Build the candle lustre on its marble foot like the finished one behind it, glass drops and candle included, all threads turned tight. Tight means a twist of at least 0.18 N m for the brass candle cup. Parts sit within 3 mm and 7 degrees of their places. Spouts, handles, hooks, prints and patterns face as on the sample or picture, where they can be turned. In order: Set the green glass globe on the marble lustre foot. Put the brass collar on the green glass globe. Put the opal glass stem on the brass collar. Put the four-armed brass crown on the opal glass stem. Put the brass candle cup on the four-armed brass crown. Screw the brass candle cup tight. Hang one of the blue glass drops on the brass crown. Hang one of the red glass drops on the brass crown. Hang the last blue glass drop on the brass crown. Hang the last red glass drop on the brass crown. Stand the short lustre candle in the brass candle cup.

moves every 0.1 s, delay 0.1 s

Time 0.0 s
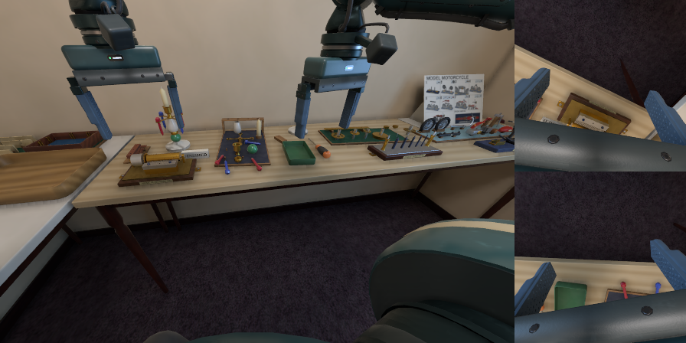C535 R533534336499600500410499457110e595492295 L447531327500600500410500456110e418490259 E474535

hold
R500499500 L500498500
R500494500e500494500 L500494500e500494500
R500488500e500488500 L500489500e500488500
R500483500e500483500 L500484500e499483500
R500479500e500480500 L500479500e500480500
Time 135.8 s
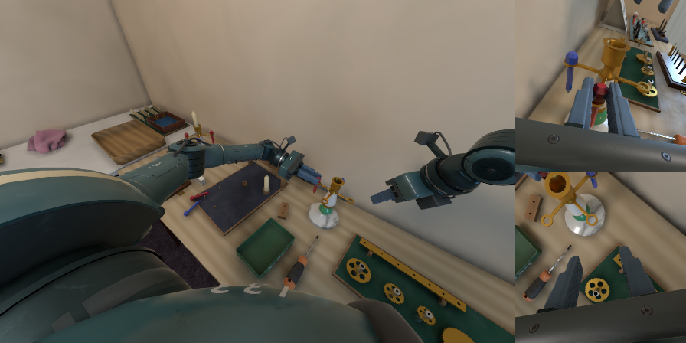C542 R578584320491591541598500522044e621527233 L552602355583518448447500415017e454566335 E532542

hold
hold
L500500500500500500510
hold
hold
hold
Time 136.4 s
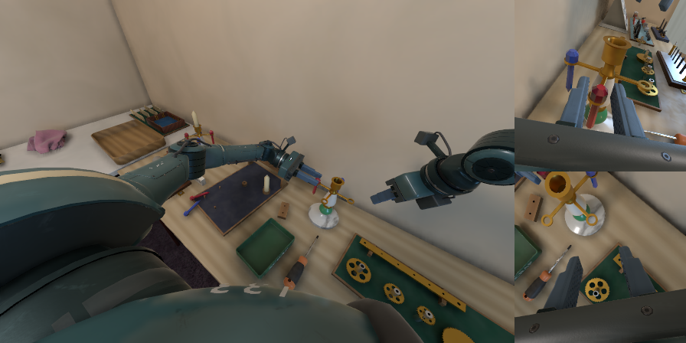C542 R578584320491591541598500522044e621527233 L552603355583518448447500415027e455567335 E532542

L498499501
L494497503
L488494507500499500500
L483492510501496501500
L480493511502490504500
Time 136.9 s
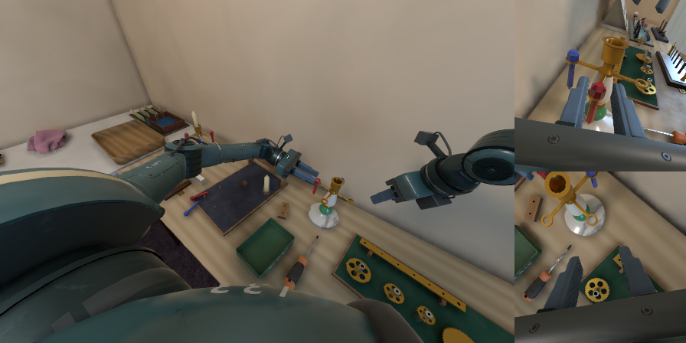C542 R577584320491591541598500522044e621527233 L548601357584518449448500415027e452566336 E532542

L479495510502483507500
L479496508503477509500
L479497507503475509500
L479498506502474509500
L479500505501474510500e465470492
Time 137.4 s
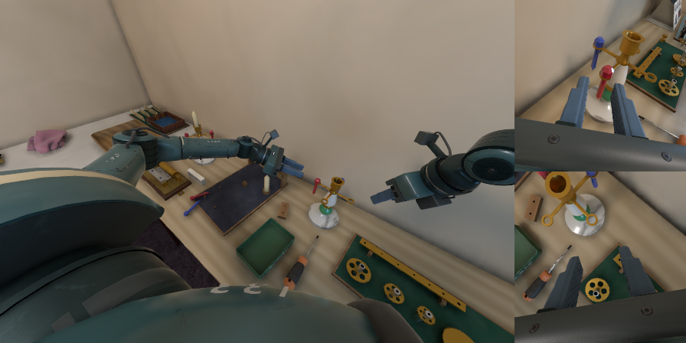C542 R578584320491591541597500522044e621527233 L537599362593533483483499402027e428558334 E532542

L481500503501476510500
L484500502500480508500
L486501502499483506500
L486501502498484506524
L484501502498482507500
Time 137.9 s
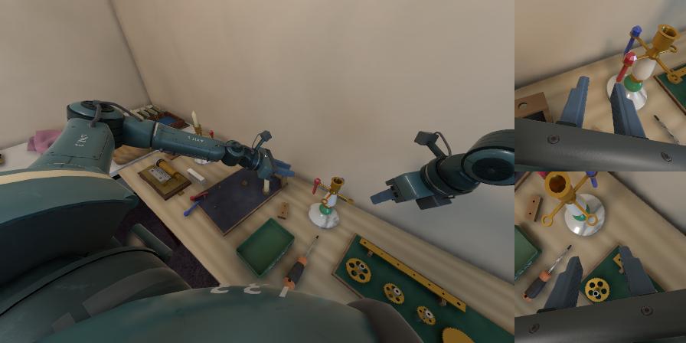C542 R578584320491591541598500522044e621527233 L527599363586546519522499403028e416541331 E532542

L482502502498480508500e511459502
L478503503497478508500e507472499
L475505502495476509500e502483498
L474504501494474509500e502491499
L472504499492472510500e498499499
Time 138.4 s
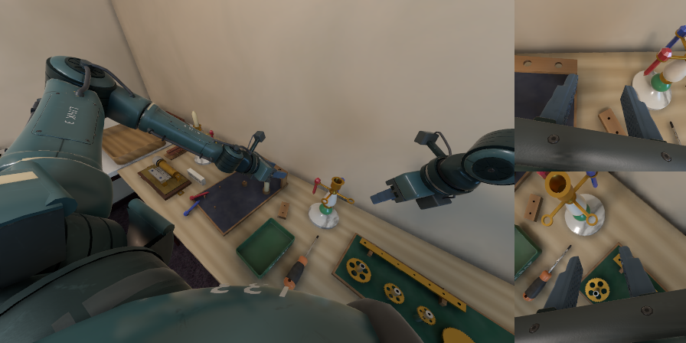C542 R578584320491591541597500522044e621527233 L515601364562561549563498422051e420523332 E532542

L471504498491471509500e497507500
L470506497491471508500e496514501
L471505497490471506500e499515502
L470505496489470505500e500516502
L476504496491475504500e500514502
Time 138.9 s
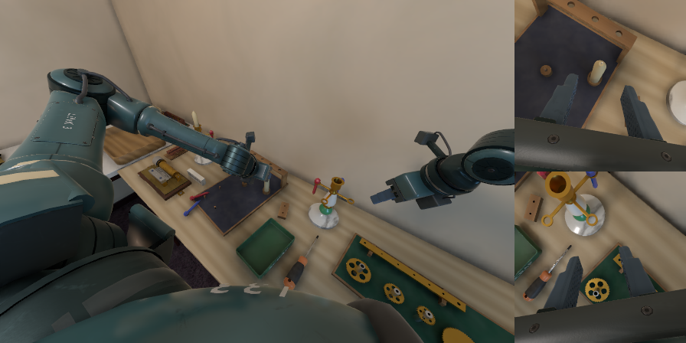C542 R578585320491591541598500522044e621527233 L499603362522578559594498467051e418530332 E532542

L487502497495487502500e499509500
hold
hold
hold
L488503498495487501500
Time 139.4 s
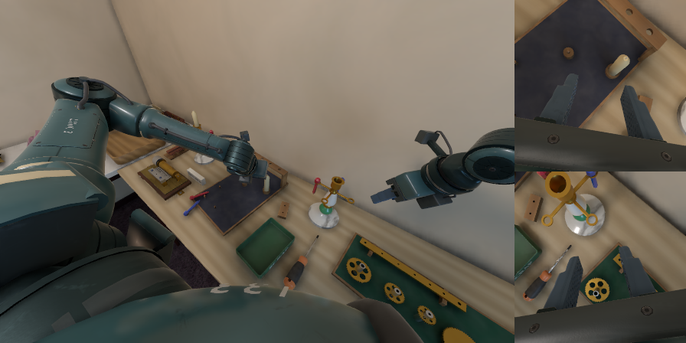C542 R577584320491591541597500522044e621527233 L496603361514581558597499478051e418531332 E532542

L475505494490474501500
L471505492488469500500
L471505491488468499500
L471506491487467498500
L471506490487467496500e489501494
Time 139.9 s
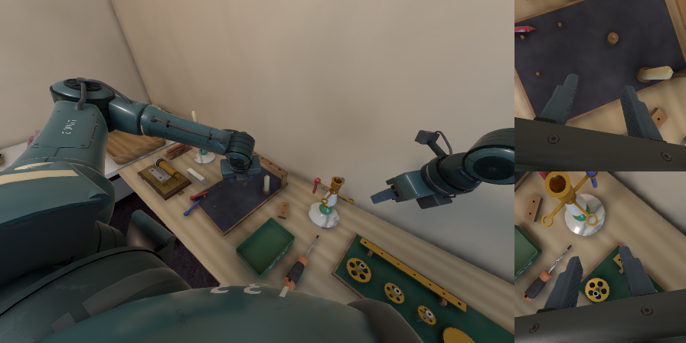C542 R578584320491591541598500522044e621527233 L483605357490590542596498526051e417532332 E532542

L473506490488468494500e484501491
L474506490490468493500
L474507490490467492500
L475507490491467490500
L475507490493467489500
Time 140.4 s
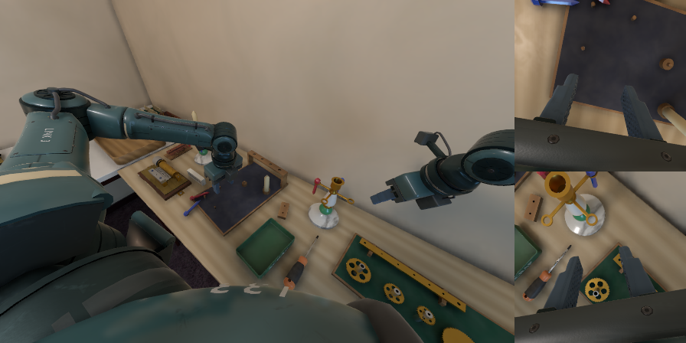C542 R577584320491591541597500522044e621527233 L468609352486598513563499578051e408534326 E532542

L475507491494466488500
L476507492495466487500
L477507492497466487500
L477507493499466487500
L477507494500467487500
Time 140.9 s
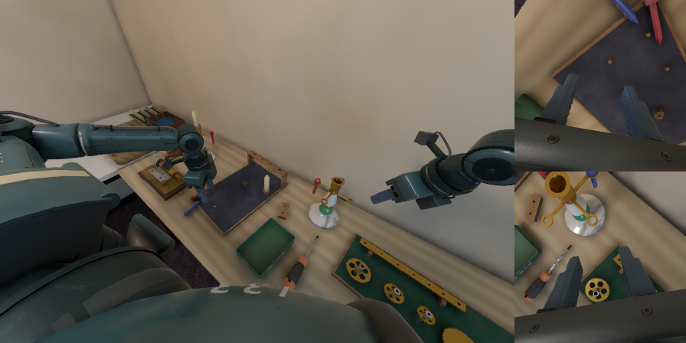C542 R578584320491591541597500522044e621527233 L456613347506600501504499600051e392539310 E532542

L478508495502468487500e476510456
L478509496504468488500e479513454
L479509497505468488500e483510455
L479509498506469489500e487508457
L477510497507471491500e490508457
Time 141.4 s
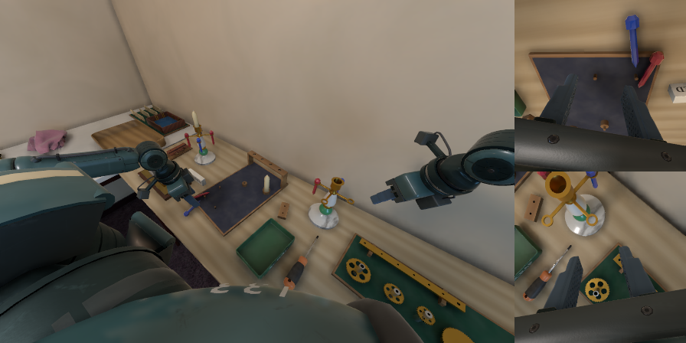C542 R578584320491591541597500522044e621527233 L444618345525595517445499584051e380544287 E532542

L477511498507473492500e493509460
L476514497506480494500
L475517496504487497500
L480515497502493499500
L486511498
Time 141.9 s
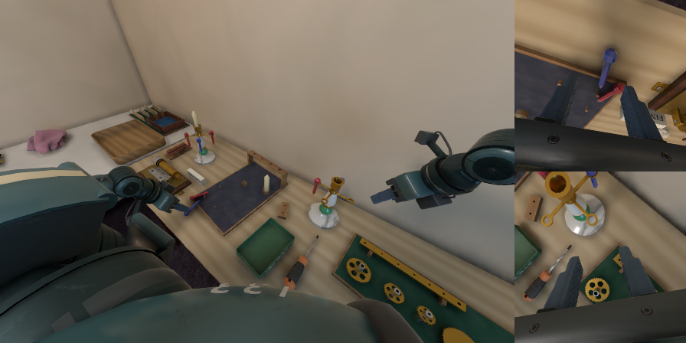C542 R578584320491591541597500522044e621527233 L431625344525590536418500557051e376548268 E532542

L493506499
hold
hold
hold
L501503501500500499484
L502508502
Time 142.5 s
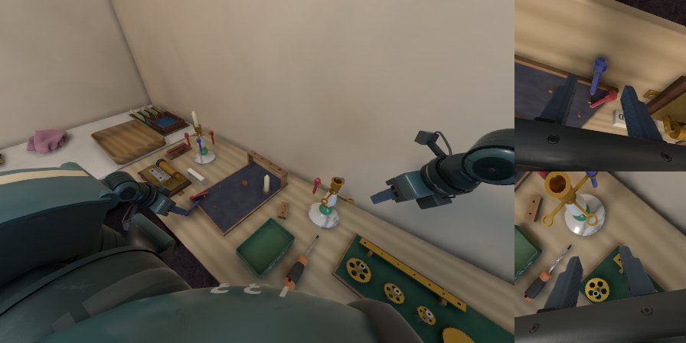C542 R578584320491591541598500522044e621527233 L429627343525590537418500557051e376548266 E532542

L503513503501500499500
L503518503
L503520504501500500500e501498517
L503519504501500500500e502494522
L503516503e502495519
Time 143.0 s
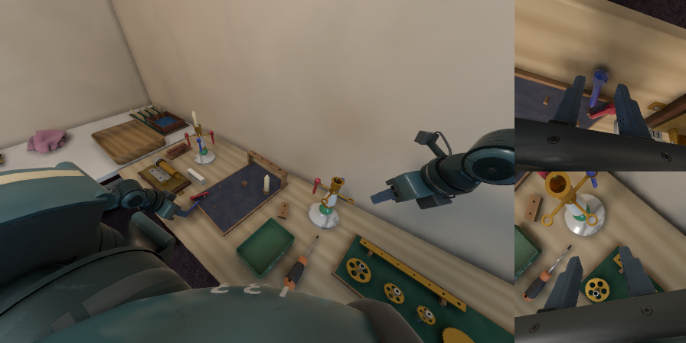C542 R578584320491591541598500522044e621527233 L430636345526589538417500556035e377548272 E532542

L502512502e502496515
L501508501e502496512
L500505501e501496508
Le501499504
hold
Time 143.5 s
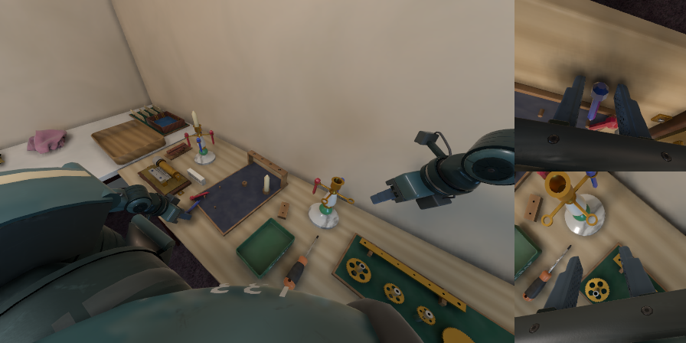C542 R578584320491591541598500522044e621527233 L431641346526589538417500556035e378546280 E532542

hold
hold
L500500500500500500465
hold
hold
hold
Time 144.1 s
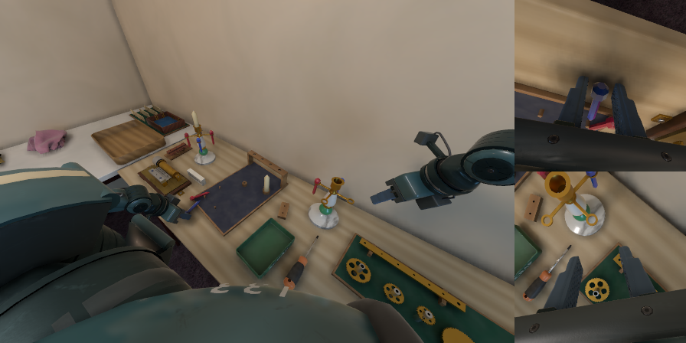C542 R578584320491591541598500522044e621527233 L431641346526589538417500556024e378546280 E532542

hold
hold
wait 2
L500495500
L501489501499499500500e499492500
L506482502496494502500e501489508
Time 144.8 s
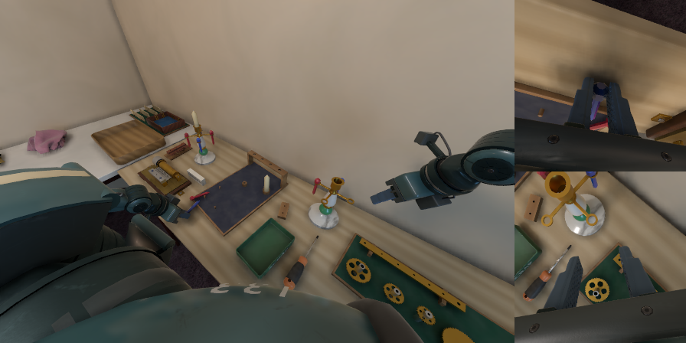C542 R578584320491591541598500522044e621527233 L431640346526589538417500556017e378546279 E532542

L513477505493489504500e503488517
L521474507489483505500e509490532
L528475507485478506500
L533476504483475506500
L536476502482475505500
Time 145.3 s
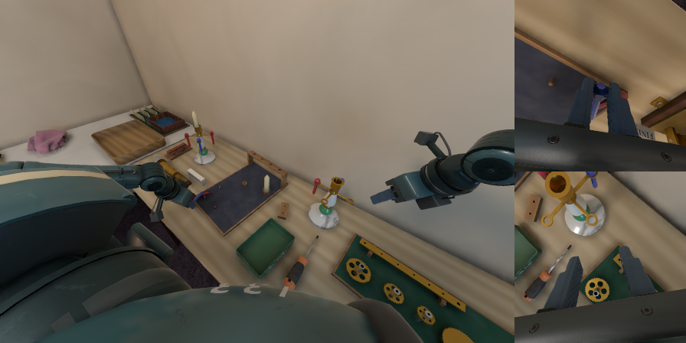C542 R578584320491591541598500522044e621527233 L439628348512596527406502535017e381541292 E532542

L537478498481475503500
L538479496481475501500
L539479494482475499500
L541479493482475498500
L543480492482475496500
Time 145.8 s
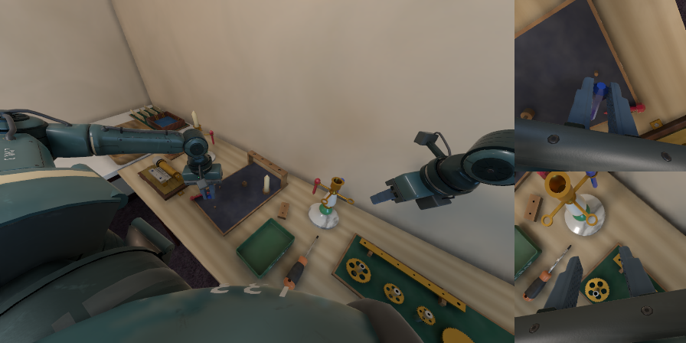C542 R577584320491591541598500522044e621527233 L459616347502600495401501488017e395539315 E532542

L544480491482475494500
L543481490483475492500
L544481490484475490500e513497509
L544482490485475489500e510497506
L544482491486476488500
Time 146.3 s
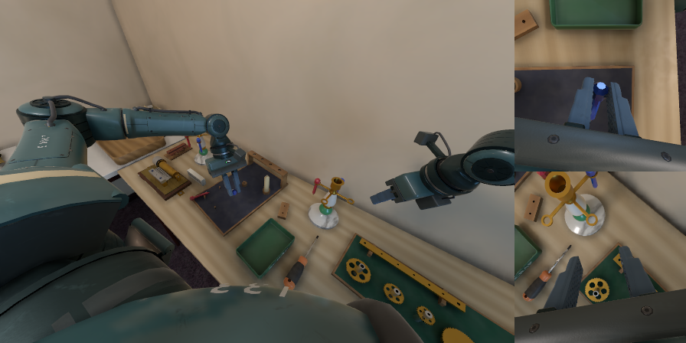C542 R578585320491591541598500522044e621527233 L483605342522592468417501444017e406538325 E532542

L543483490488477487500
L542483490489477487500
L542483490491477486500
L542484490492477485500
L542484490493477484500
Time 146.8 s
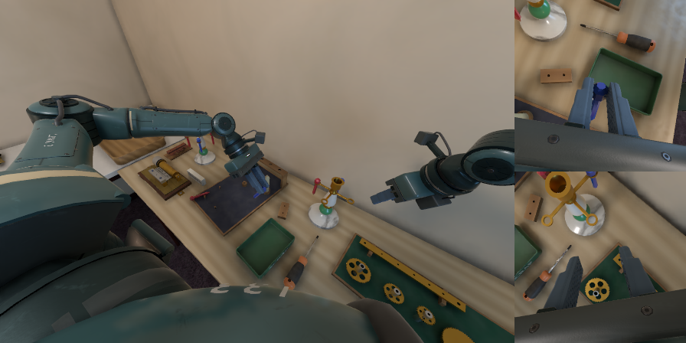C542 R578584320491591541598500522044e621527233 L507596337557575466449500414017e408538326 E532542

L540486490495477484500e499501500
L534488490497480485500e502498502
L529490491499483487500e505494505
Re500500500 L526490491499486488500e513485508
L524489484497492489500e522472512
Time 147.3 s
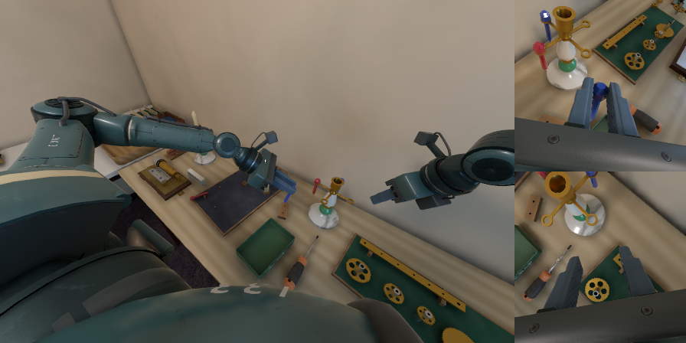C542 R578585320491591541598500522044e621528233 L526589332584554488486501401017e409538327 E532542

L516492489498494492500e525465511
L509497499501492496500e521470507
L507500502502492498500e518483505
L508500499500493497500e517488506
L510498496499494496500e517493506
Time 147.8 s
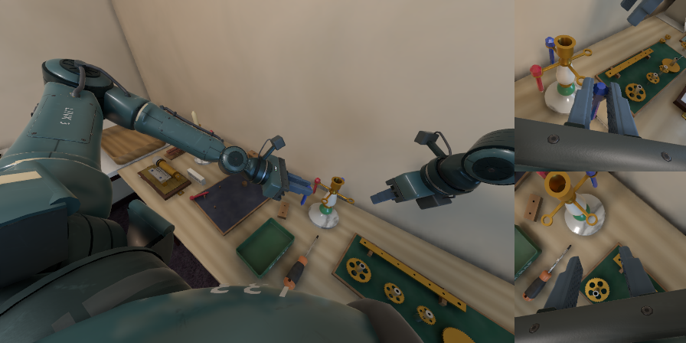C542 R577584320491591541598500522044e621527233 L534585329591542501501501400017e420524332 E532542

L511497494500495496500e518495506
L518497488500494496500
L525496482500494495500
L522498482500496497500
L515499488
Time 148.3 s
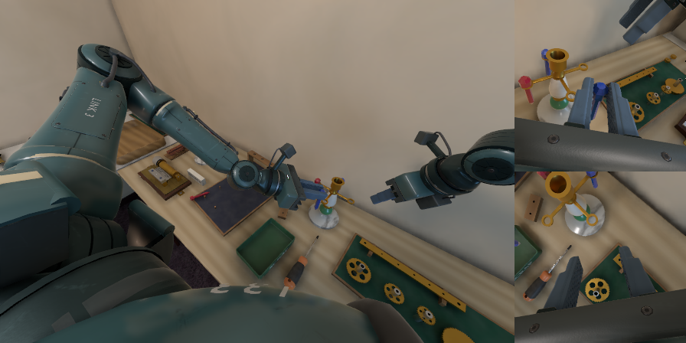C542 R578584320491591541598500522044e621527233 L543584324593535511512500401017e435520336 E532542

L507499493
hold
hold
hold
L501501504
L502501508
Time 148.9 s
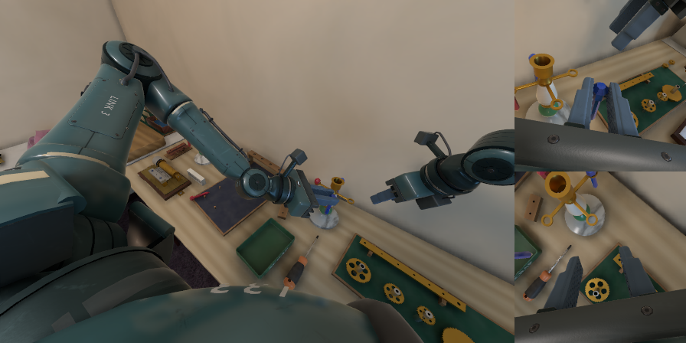C542 R577584320491591541597500522044e621527233 L547584320593534513513500401017e441519337 E532542

L504501513
L505501518
L506501521e499503500
L506501521
L506502519
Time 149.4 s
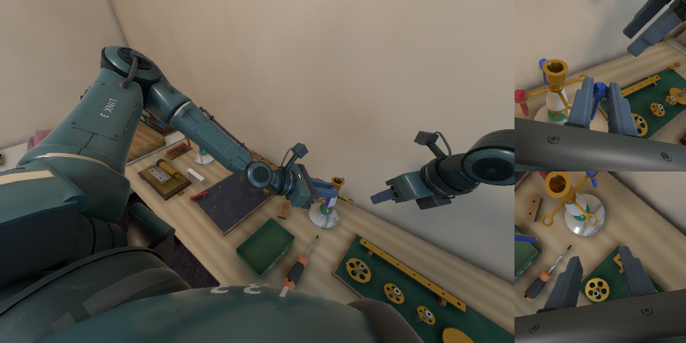C542 R578584320491591541598500522044e621527233 L549584328593534513513500401017e440521338 E532542

L505503517
L503504512
L502505506
L501507502
L500509500
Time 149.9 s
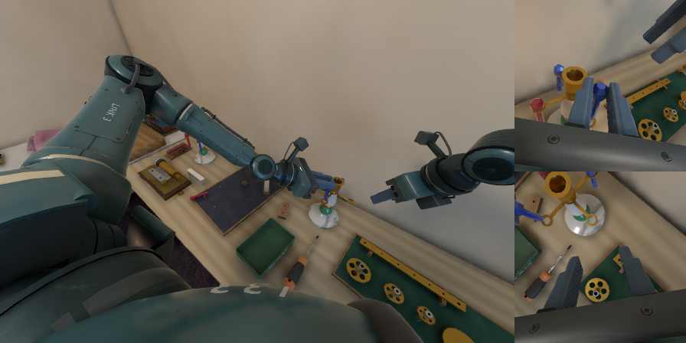C542 R578584320491591541598500522044e621527233 L552586336593534512513500401017e440524338 E532542

L500511500
L500511500
L500514499
L500517499
L500520500e499520502
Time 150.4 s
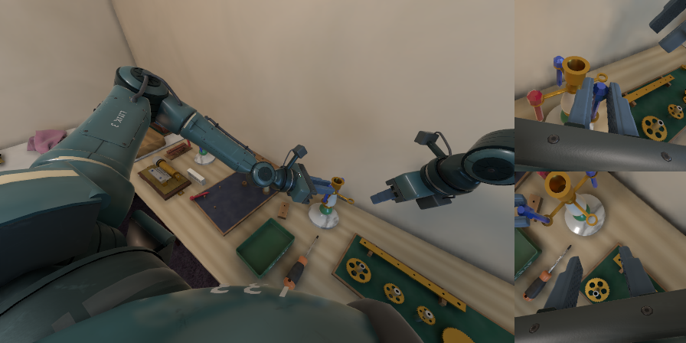C542 R578584320491591541598500522044e621527233 L552592335593534512513500401017e440529339 E532542

L500522500e500524501
L500520500
L500516500
L500509500
L500505500
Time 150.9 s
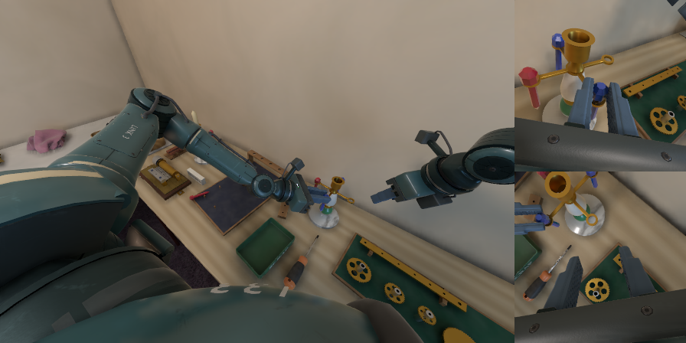C542 R577584320491591541597500522044e620527233 L552602335593534512513500401017e441539340 E532542

hold
hold
R505497497499502500500 L500500500500500500510
R511492494498504500500 L499500500
R520488488497508500500 L496498499
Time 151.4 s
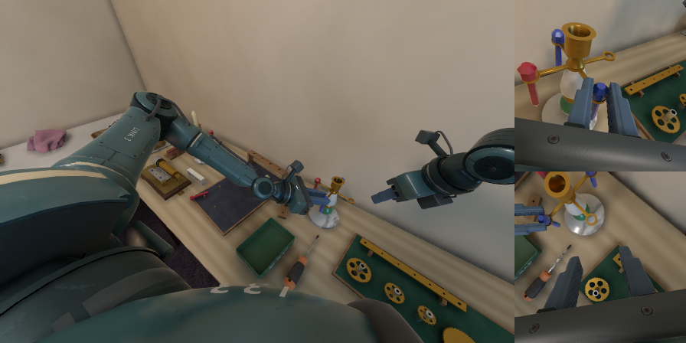C542 R578583320491591541598500521044e621527232 L552603335593534512513500401021e441540340 E532542

R528487482496512499500 L491495499
R535489477495513499500 L483491498500502502500
R540494475494514500500e507494474 L477489497500506504500e467495493
R541501474493515500500 L473490498500512507500
R540506474494515500500 L470494498500517510500
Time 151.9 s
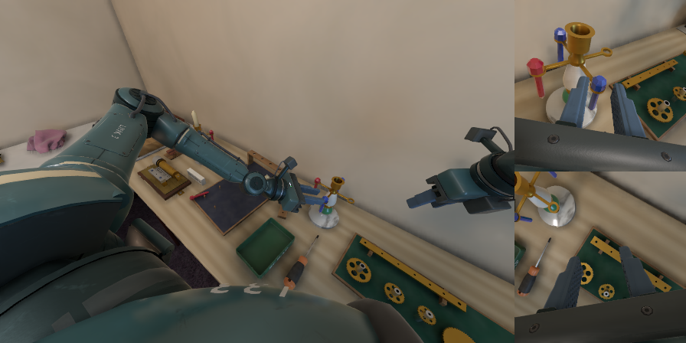C542 R596578309500594533600500497044e625524219 L544600334592538507507500400027e427539336 E532542

R536511477495513500500 L468497500501521513500
R530513480496510500500 L466500502502522515524
R520512486497506500500 L464501502503523514500
R512510492 L465501501504524513500
R505506497499501500500 L463502502505525514500
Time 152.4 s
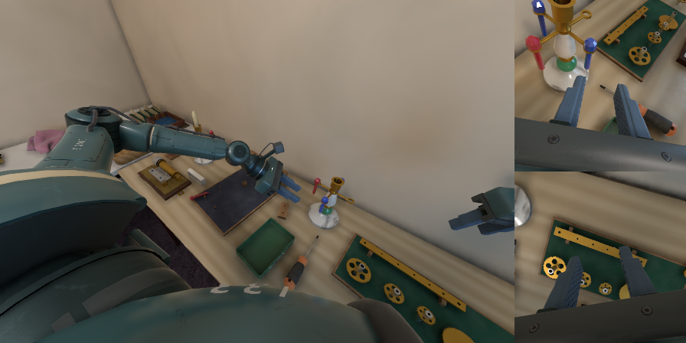C542 R611583299505596526598500480044e626527211 L528598335579557478473501404039e414544330 E532542

L462502504507525514500
L462504504508525513500
L462505505509525512500
L462505506510525512500
L462505508512526511500
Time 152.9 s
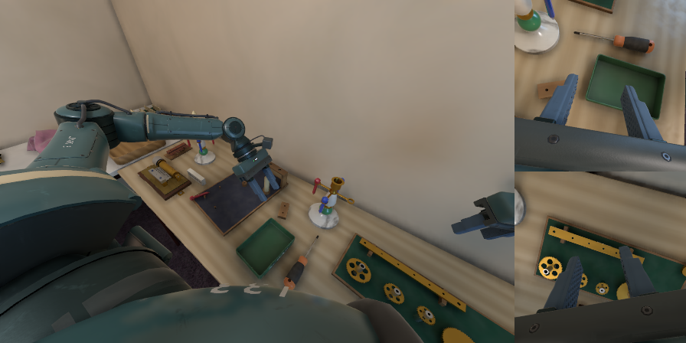C542 R613585298506597525598500479044e627528211 L507600337548577458433501426051e414541330 E532542

L461506509513527510500
L460507510514527509500e496493499
L460507511515527507500e492493495
L461507512516526506500e487495492
L462507512516526504500e483498489
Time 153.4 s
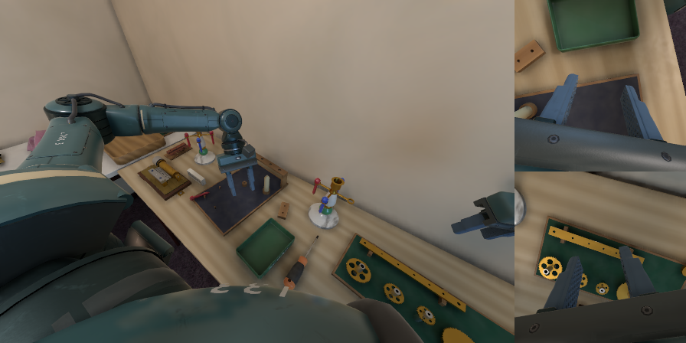C542 R613585298506597525598500479044e627528211 L486603342514593465406501467051e412538329 E532542

L463507512516527502500e479500485
L463508513516527501500e476501481
L464508513516526499500
L466508513516526497500
L466509513516527496500
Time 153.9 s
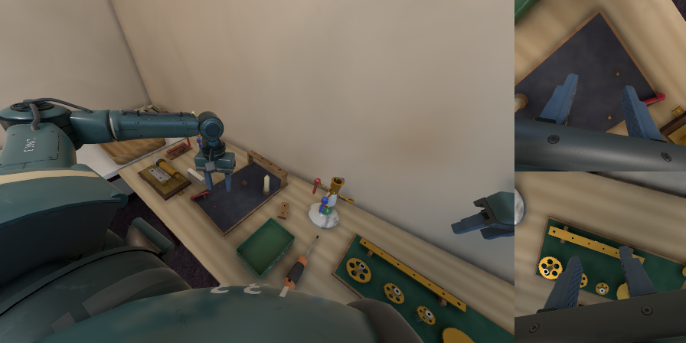C542 R613585298506597525598500479044e627528211 L466607349500600492401501516051e400538319 E532542

L467510512515527494500
L468510512514526493500
L470511512514526491500
L471512511513527490500
L471513510511526490500
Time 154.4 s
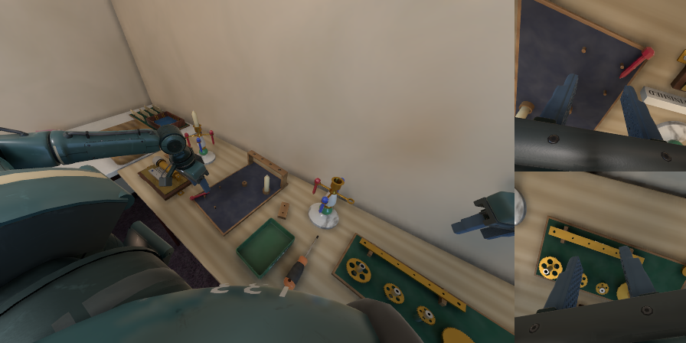C542 R613585298506597525598500479044e627528211 L448613355515597517421502561051e384540299 E532542

L471515509509523490500e490503474
Re500497500 L472517509507517492500e493507484
L475518509505511495500e498504494
L481515507503506498500e500500500
L487511504e501502502
